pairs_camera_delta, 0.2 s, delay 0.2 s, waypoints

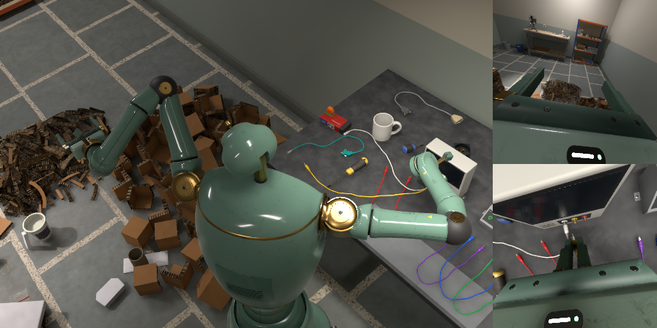R 675 65 1816, 46 29 84, 63 56 -54, 9. L -560 -115 1653, -60 -52 60, 79 -51 35, 110. Base. Camera 2421, -11 -63 -77

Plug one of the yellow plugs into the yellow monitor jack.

R: position x=+18 y=+23 z=+37 rotation rx=-0.1 ry=+0.0 rz=-1.7 grip=-9 | L: position x=+0 y=+0 z=+1 | base forward=+0 left=+0 turn_left=+0.0
